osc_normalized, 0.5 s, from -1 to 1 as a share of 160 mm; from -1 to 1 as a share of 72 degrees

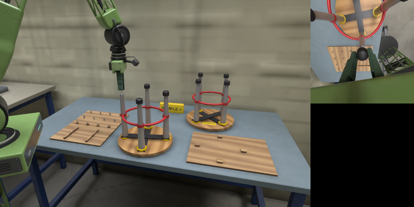R 563 141 274, 0 0 -100, -34 -94 0, 28. Base. Camera 422 -827 584, 28 89 -37, 95 -31 -2

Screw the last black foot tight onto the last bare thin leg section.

[0.000, 0.003, -0.076, 0.006, -0.004, 0.000, 1.00, 0.000, 0.000, 0.000]
